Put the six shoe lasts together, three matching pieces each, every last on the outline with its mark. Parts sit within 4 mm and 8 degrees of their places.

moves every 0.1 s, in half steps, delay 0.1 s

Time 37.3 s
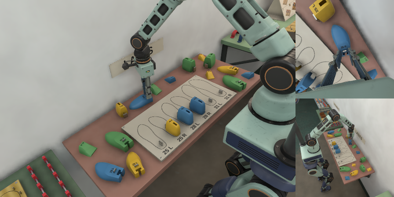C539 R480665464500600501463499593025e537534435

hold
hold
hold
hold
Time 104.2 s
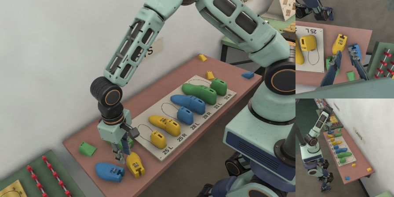C539 R458657365500600501463501407028e516539406

R472516480499496503500
R485510488
R494504496
hold
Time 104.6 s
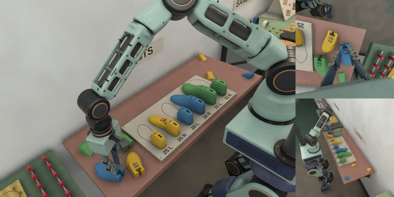C539 R453660361500600501465500406028e513542403

hold
hold
R502510499
R504520499497498499500
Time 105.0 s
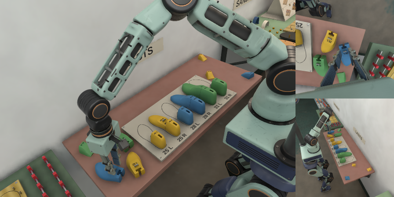C539 R453661361499600500465500406028e513543403

R504522499
R501520502500500500500
R500514500
hold
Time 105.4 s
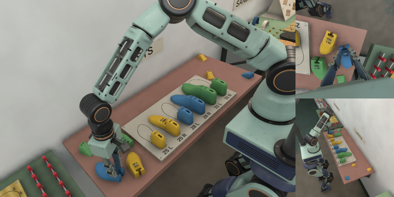C539 R454665361500600500466500406028e511545404

hold
R500500500500500500472
hold
hold
